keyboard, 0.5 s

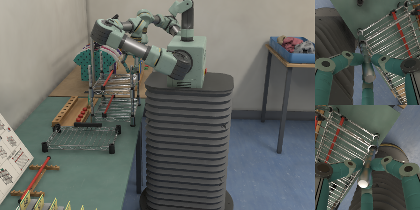R -117 539 2255, -17 99 1, 98 17 -5, 14, tips 0 -17 145, 13 6 144, -13 6 143. L -134 538 1936, -14 99 -1, -99 -14 5, 15, tips 0 15 145, 14 -7 144, -13 -7 144. Base. Camera 850, 0 35 94, 100 0 0

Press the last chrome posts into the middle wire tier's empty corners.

R> d1 r1 z10 thumb 0 -3 2 index 4 4 2 middle -5 4 2 L> z3 thumb 0 1 0 index 1 0 0 middle -1 -1 0
